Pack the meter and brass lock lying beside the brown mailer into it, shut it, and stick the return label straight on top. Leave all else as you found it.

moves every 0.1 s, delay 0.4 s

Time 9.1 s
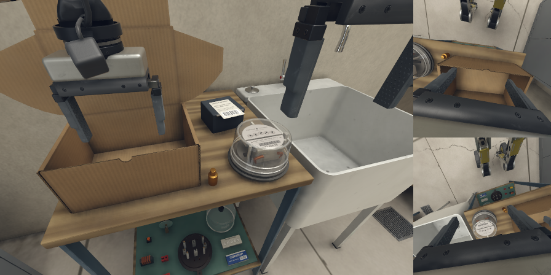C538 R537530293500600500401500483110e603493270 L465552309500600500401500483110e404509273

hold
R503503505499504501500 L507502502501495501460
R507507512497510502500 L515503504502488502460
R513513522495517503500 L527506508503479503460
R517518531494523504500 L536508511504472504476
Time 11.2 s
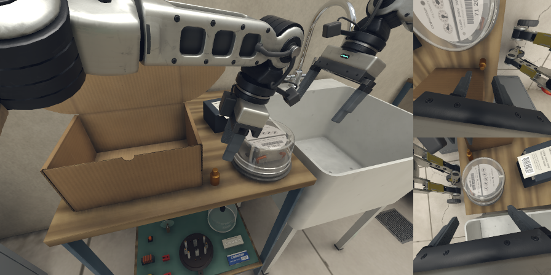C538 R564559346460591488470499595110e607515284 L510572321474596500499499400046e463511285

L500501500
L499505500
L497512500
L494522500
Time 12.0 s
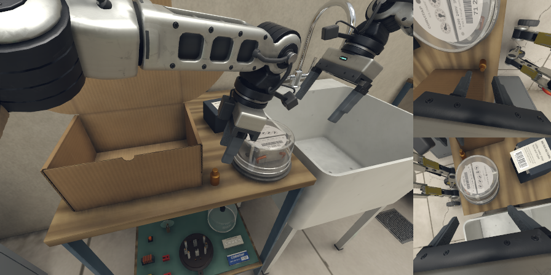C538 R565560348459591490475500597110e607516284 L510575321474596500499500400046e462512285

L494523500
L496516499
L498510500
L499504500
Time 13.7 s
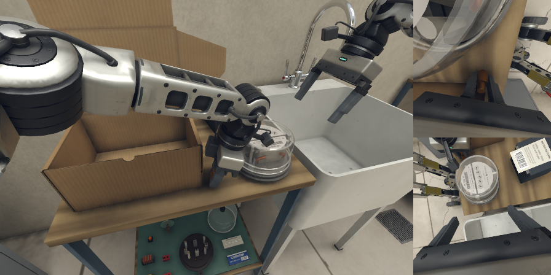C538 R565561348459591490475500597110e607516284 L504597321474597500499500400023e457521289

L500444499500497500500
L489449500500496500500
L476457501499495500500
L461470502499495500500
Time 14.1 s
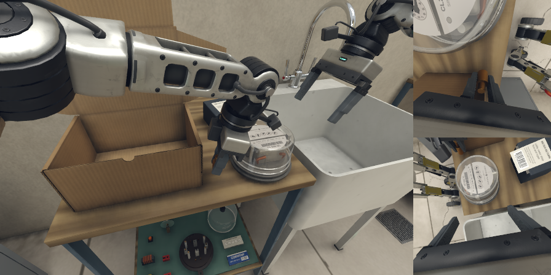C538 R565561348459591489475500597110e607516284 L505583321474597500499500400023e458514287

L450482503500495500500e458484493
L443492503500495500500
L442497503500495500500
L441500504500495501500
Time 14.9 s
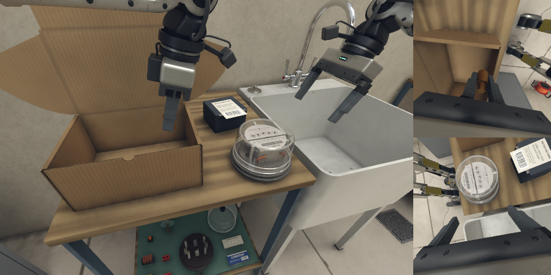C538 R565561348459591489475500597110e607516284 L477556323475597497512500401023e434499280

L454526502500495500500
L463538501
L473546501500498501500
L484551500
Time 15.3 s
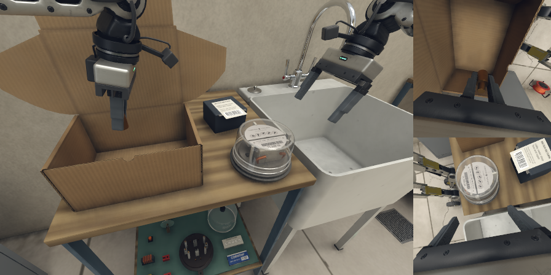C538 R565561348459591490475500597110e607516284 L452558324475597495520500402023e416501275

L491551499
L495543499
L496532499e498512503
L497521499e499506501
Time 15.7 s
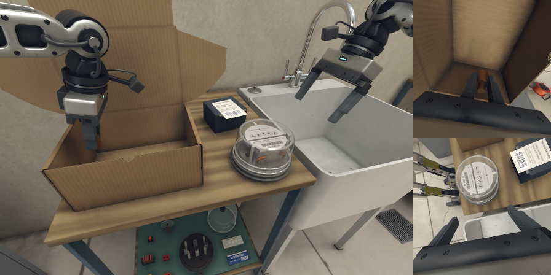C538 R565561348459591490475500597110e607516284 L436573325475597493525500403023e405508273

L497513499
L498506499
L499503500500500500523
hold
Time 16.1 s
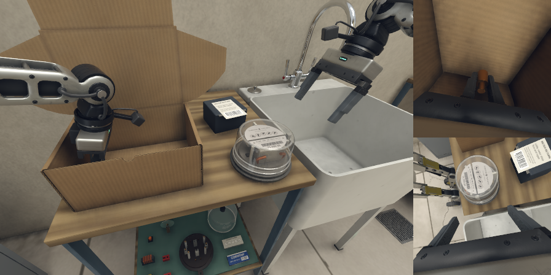C538 R565561348459591489475500597110e607516284 L432592325475597493525500403023e403516275

hold
hold
hold
hold
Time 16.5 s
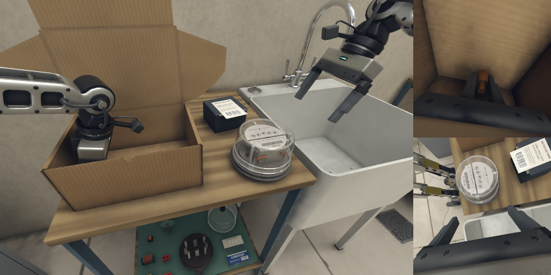C538 R565560348459591490475500597110e607515284 L432596325475597493525500403037e403518276

L502491500
L504481501
R500500500 L508468502
L513457503
L521451503501500498500
L529452504501500496500
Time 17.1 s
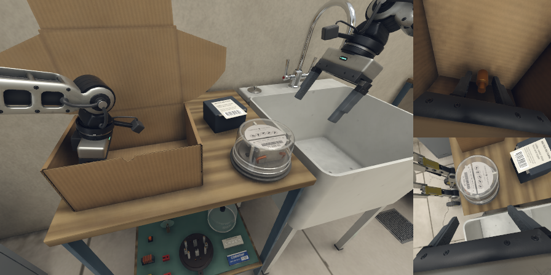C538 R565561348459591489475500597110e607516284 L432594324475597493525500403046e403517275

L537459505501500493500
L544468506502500490500e518487504
L551479507503500487500e518492506
L557488508504500486500
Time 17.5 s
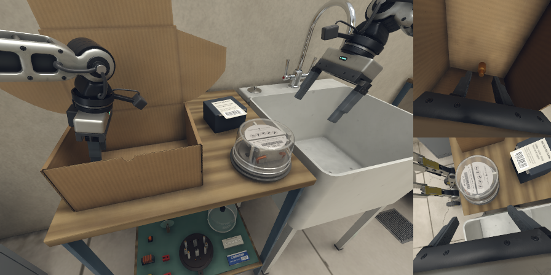C538 R565561348459591489475500597110e607515284 L438577326476597494525500403046e405510274

L560495508504500486500
L561497508504500486540
R498500500 L561498508504500485540
R496502499 L561498508504500485540
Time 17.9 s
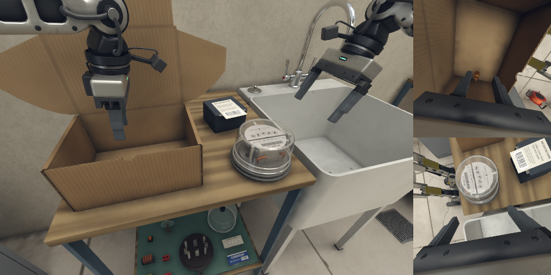C538 R565561348459591490475500597110e607516284 L456563328490599497525500403046e413505276

R491504498 L561499508504500486526e526506510
R486507496 L560501507504500486500e527507510
R481509495 L557506507504500486500e524511509
R480509495 L550511507504500487500
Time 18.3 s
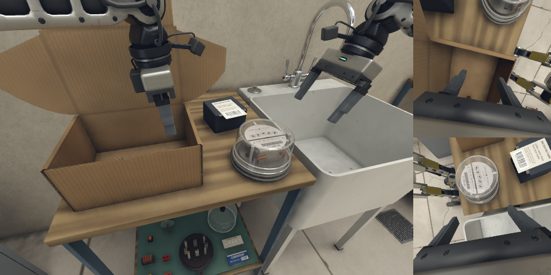C538 R565561348459591490475500597110e607516284 L482561332511599503525500403084e423507282

R484507496 L537512506503500490500
R490504497 L523509504502500494500
L511505501501500497500
R499500500 L503502501
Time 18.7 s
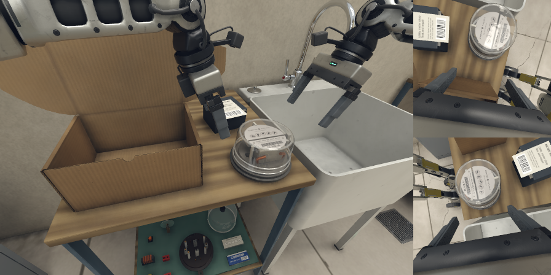C538 R559564347459591489475500597110e606516285 L508562335531595508525500403110e434511286

hold
hold
hold
hold
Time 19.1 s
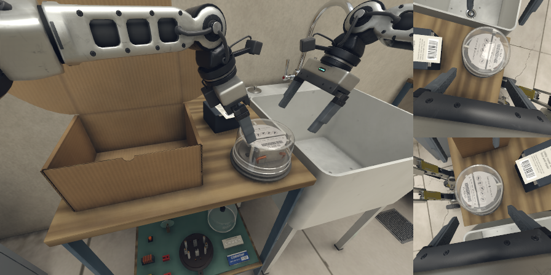C538 R554566345459591489475500597110e606516285 L520565336540591510525500403110e439515288

R499506499 L501506500
R497513499 L502512500
R497522500 L503521501
R497527499 L504527501
R497529499 L504530501
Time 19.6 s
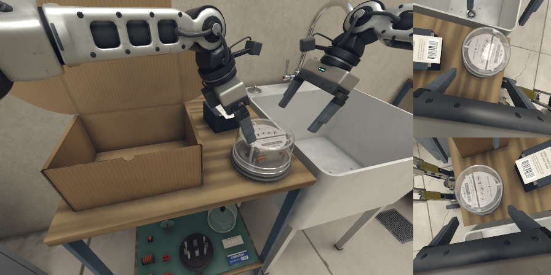C538 R554565345459591490475500597110e606516285 L520566336541591511525500403110e439515288

R496526499500500501500 L504526501500500499500
R493518498 L506518502
R491510498500500502500 L508510502501500498500
R490504498499500502500 L510504502501500498500
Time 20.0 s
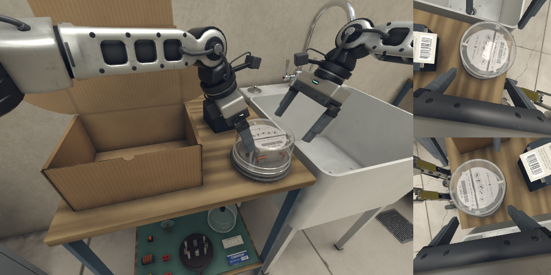C538 R553574345459591489475500597110e607519286 L521574337541591511525500403110e440519290

R489501497499500502500e497497502 L511501503501500498500
R487501496499500503500 L512501504501499497500
R485501496 L514501504
hold
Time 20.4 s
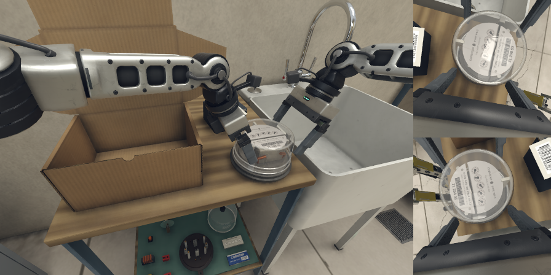C538 R550582344458590489475500597110e607522287 L524582337542590511525500403110e441524291

hold
R485495496 L514495504
R485489496 L514489504
R485477496 L514477504
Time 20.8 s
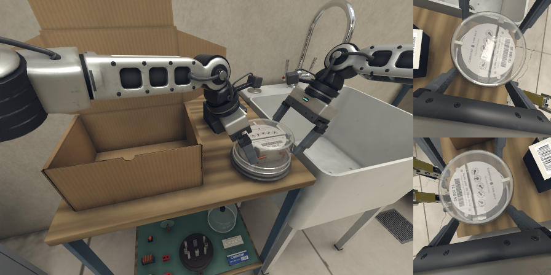C537 R550582345457590490476500597110e606521287 L524582338542590510524499403110e442525291

R484465494 L514463502
R483455493 L513452501
R482450494 L511447502
R479448494e492481500 L508445502
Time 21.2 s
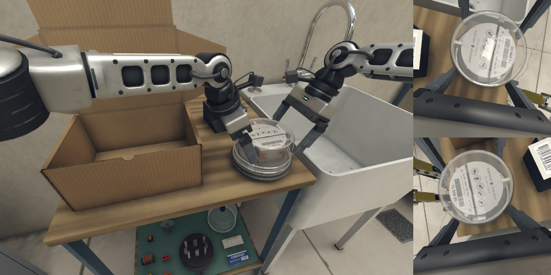C538 R550581344458590490476500597110e606521286 L524582337541591509524499403110e443524290

R474450493e489480502 L504447501
R467455492e486482504 L497452500
R460461491e484484506 L490457499
R452469490e481485509 L481466498
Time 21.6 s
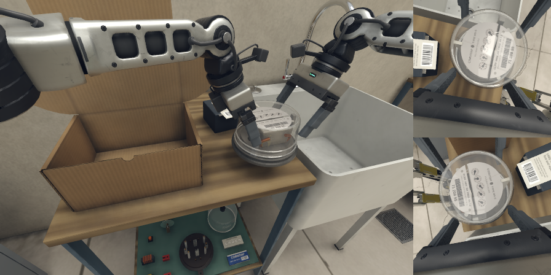C538 R550566344459591490476500597110e605516286 L523567338540591509523499403110e443517289

R445476490e478486510 L474474497
R440484489e476488511 L469483496
R437488488e475489512 L467487495
R436491487e473490512 L466490494
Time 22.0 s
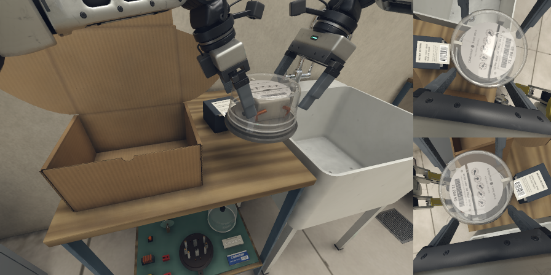C538 R543549344459591490476500597110e600508287 L516549337540591509524499403110e439510286

R436493487e471492512 L466492494
R436495487e469493512 L466494494502499494500
R436494487e467493511 L466493495
R436494486e465494510 L466493494
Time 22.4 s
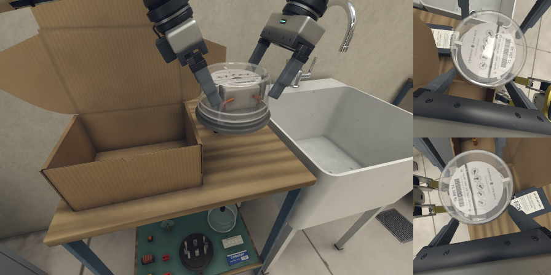C538 R524543342459591490476500597110e591503291 L498544335540591509524499403110e423507282

R436495487e463496510 L466494494
R436497488e461498509 L466496496
R438498489e460501508 L468497497
R444499490e464503506 L474498498
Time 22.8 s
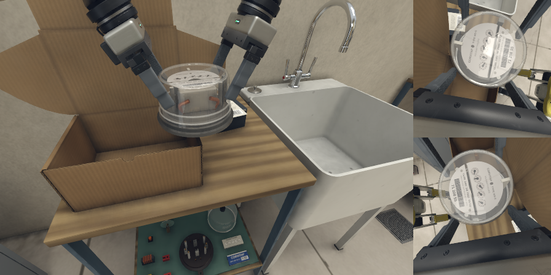C538 R504543339459591489475500597110e578499295 L477544333541591510524499403110e407510275

R452499491e470503505 L482499499
R462499493e477503503 L492499500
R470498493 L500498501
R478496493 L508495501
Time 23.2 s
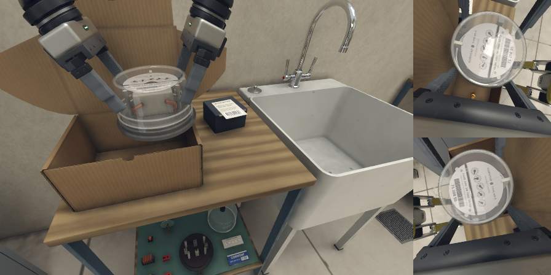C538 R483544337460591489475500597110e562498299 L457544330541591510525499403110e395513267

L513494501
hold
hold
R485498493 L514497501
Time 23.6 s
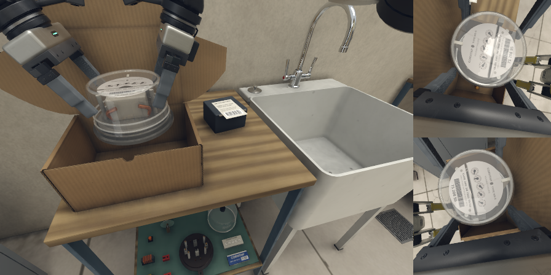C538 R472546337460591489475500597110e553500300 L446546330541591510525499403110e390515263

R485503493 L515502501
R485511493 L515510501
R485518492 L515517501e496507498
R485524492 L514523500
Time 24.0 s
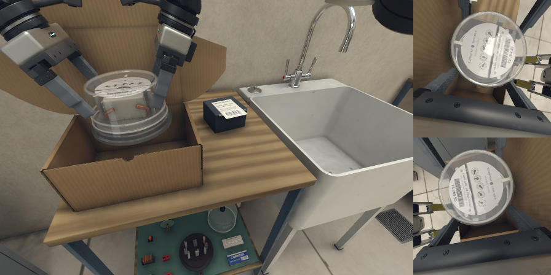C538 R472546337459591489475500597110e552500300 L445546330541591510525499403110e390516263

R485528493 L515527501
R486531493 L515530501
R486531493 L515531501
R485528493 L515528501
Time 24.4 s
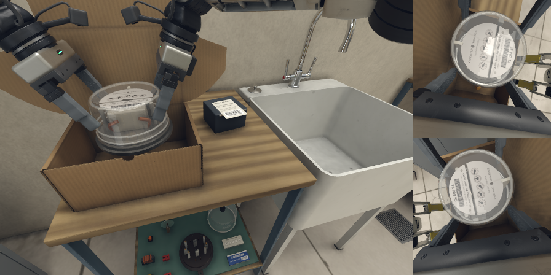C538 R471554337459591489475500597110e553502302 L445555330541591510525500403110e389518262

R485525493e496512505 L515525501
R485519493e496509504 L515519501
R486514493e496509504 L515513501
R487509494499500505500e497508503 L514508502
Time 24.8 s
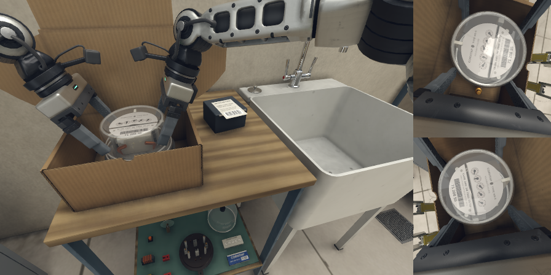C538 R472570337459591489475500597110e555508305 L445570330541591510525499403110e386524262

R488506495499500504500 L512505501502500496500
R491503496500500502500 L508501501501500499500
R495503498500500500500 L504500501500500501500
R499503499500501499500 L499500500499500502500
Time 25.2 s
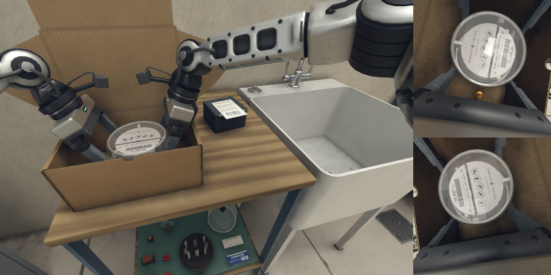C538 R472580337459591489475500597110e554512306 L445580330541591510525499403110e386529262

R503502501500501498500 L495500500499500503500
R504501501500500498500 L493500499499500503500
R505500502500500499500 L495499499500500502500
L497499500500500501500
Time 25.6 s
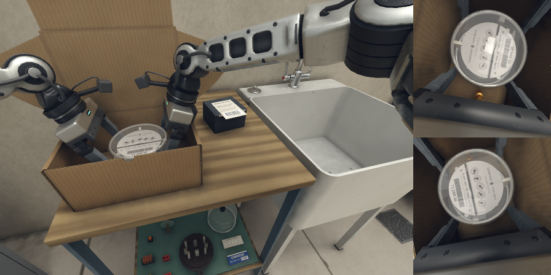C538 R472581337462592490474500597110e552512307 L445582330539592510525500403110e386529263

R501500501500501500500
hold
hold
R500490500 L500491500
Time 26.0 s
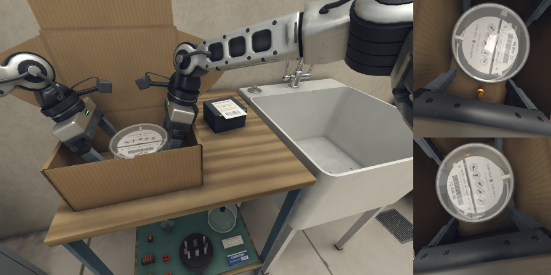C538 R473582338465593491475500597110e552512306 L443582330535593509525500403110e386528263

R501480500 L499480500
R504466501501500500500 L496466499501500501500e500483495
R508456503502500500500 L492456498502500502500
R516450505504500501500 L483451496503500503500
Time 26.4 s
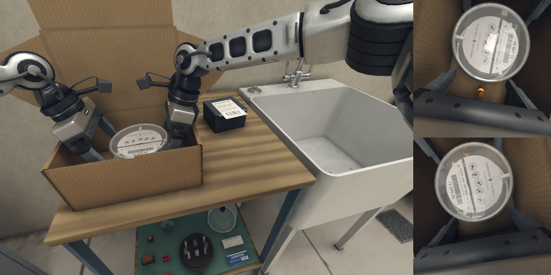C538 R474582338465593491475500597110e552512306 L443581330535593509525500403110e386528263

R524451507505499502500e522478487 L474452495503500503500
R532454510505499502500e526480486 L466455493504500504500
R536456512505500502500 L461457492505499505500
R537456513505500502500 L459458492505499505500
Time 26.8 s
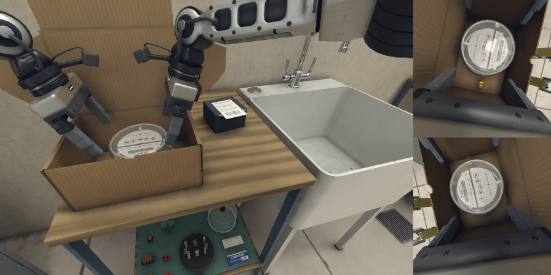C538 R476566339465593493475498597110e554506304 L440566329533594511525503403110e386522261

R537457514505500501486 L459458494504500504486
R536459519506500501500 L459458498504500504500
R533460524506500502500 L459460503505500505500
R528466529505500502500 L460465510505500505500
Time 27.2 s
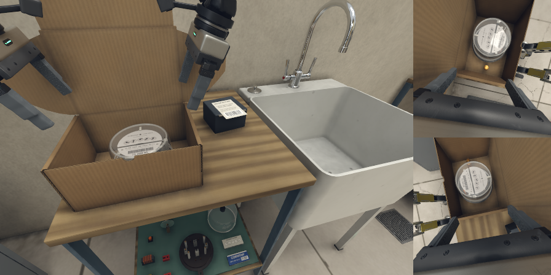C538 R490546343462592500475489596110e566497298 L425546326527595518526511404110e383516254

R522475531504500501500 L463472515503499504500e513484509
R514486525 L472483516502499503500
R507494517 L482491513
R502498508 L491497507
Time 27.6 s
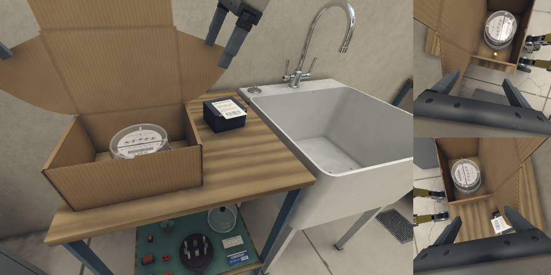C538 R505528352459591508475480595096e573495294 L407528326521595524525519405096e383511250

hold
R500500500
L500500500
R500501501 L500501501
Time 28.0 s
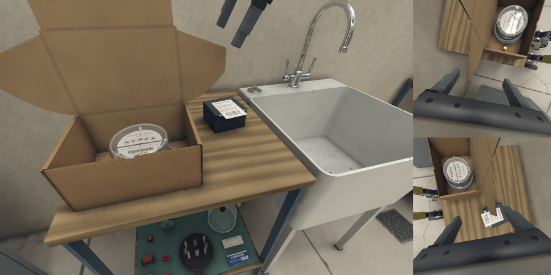C538 R510522361458590510475478594096e568496297 L396521331518595527525522406096e388506254

R497506501 L501506502
R494512501 L503513504
R491521502 L504522507
R489526504e501505503 L505527508
R490523503e500504502 L504524507
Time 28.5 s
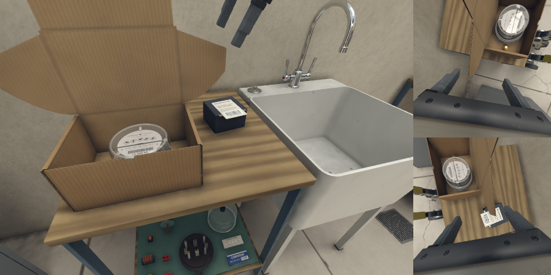C538 R510522362459590510475478594096e567496297 L396522332518595527525522406096e388506255

R492515502500500500460 L503517504500500500460
R496507501500500500460 L502508502501500500460
R499502500501500500460 L500502501501500500460
R500500499501500500460 L500500500500500500460
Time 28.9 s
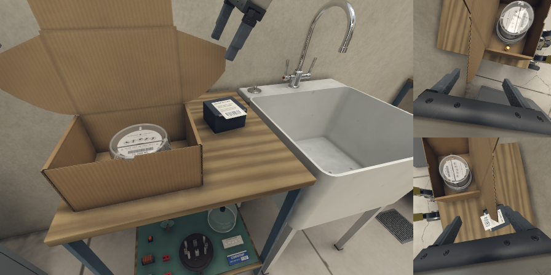C538 R507530363459590510475478594096e568498298 L398530334518595527525522406096e386510255

R500500500500500500460 L500500500500500500460
R500500500500500500477 L500500500500500500476
hold
hold
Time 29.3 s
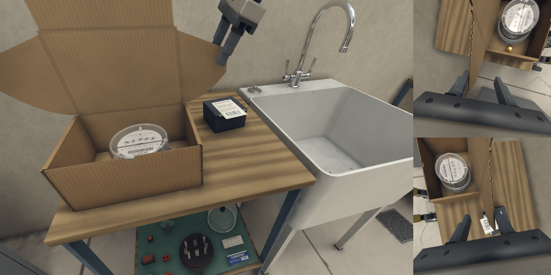C538 R505535363459591511475478594052e567499299 L399535336518594528525523406055e385512254

R500499499500501501500
R500500496500505502500 L501500497500495499500
R500501492500510503500 L503501492501489497500
R500503485499519505500 L507503486502480496500
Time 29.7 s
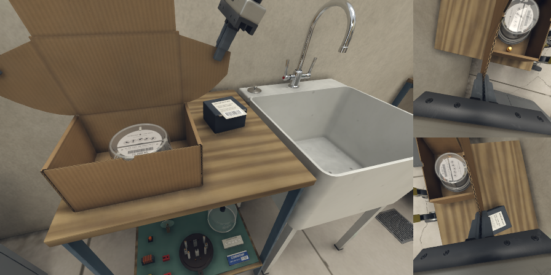C538 R505535363459591511475478594002e568499299 L399535335518595527525523406002e385512255

R499504479499527507500 L511505482502473494500
R496505475499532508500e523479473 L515505480502468493500
R493505475499534508500e515478474 L519506480503466492500
R490505475498535509500e509483480 L522506482503465492500
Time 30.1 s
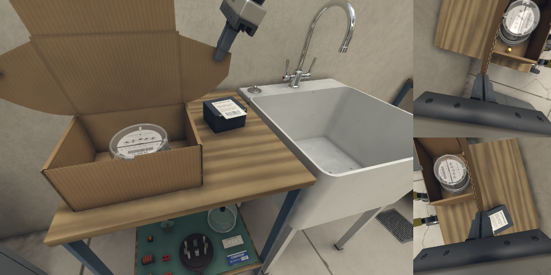C538 R505535361458590514483478596002e571498297 L399535334517594529532522408002e384513252

R487505476498535509500e501487486 L524505485503465491500
R483504478498535508500e492488491 L525505489503465491500
R481503481498535508500e481486494 L526504492503466492500
R478503483498534508500e473485496 L527503496503466492500e508486507
